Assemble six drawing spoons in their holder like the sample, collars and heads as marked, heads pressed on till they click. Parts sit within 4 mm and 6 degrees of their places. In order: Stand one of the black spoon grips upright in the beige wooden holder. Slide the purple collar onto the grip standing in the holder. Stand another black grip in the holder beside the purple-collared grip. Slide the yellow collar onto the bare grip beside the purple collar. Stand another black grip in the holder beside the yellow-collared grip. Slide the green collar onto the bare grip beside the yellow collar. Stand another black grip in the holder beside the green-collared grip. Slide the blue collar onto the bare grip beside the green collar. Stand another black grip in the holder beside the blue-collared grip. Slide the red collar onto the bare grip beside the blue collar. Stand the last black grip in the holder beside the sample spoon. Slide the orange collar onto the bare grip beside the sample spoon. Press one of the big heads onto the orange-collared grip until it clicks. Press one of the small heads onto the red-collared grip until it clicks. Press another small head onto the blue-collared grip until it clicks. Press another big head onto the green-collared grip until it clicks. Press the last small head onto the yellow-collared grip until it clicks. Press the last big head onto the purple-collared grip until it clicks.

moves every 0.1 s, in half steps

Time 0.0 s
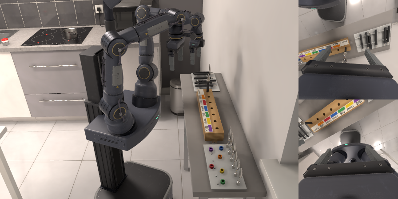C531 R524645571500600500459500409110e456602535 L556668633500600500541500591110e486606667

R498498500 L498498500
B499501505
B497503518
B493506535
R495500503 B490508551
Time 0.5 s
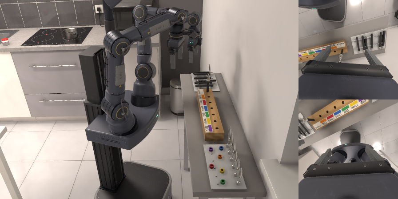C531 R524645578500600500466500406110e458602537 L553668642500600500535500594110e481606670

B488510561
B487511569
B486512570
B487511567
B489510558
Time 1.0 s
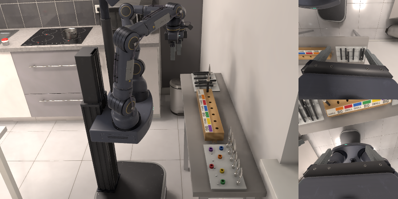C531 R522646605500600500489500401110e467602548 L534668673500600500511500599110e459606683

B492507545
B495504528
hold
hold
hold
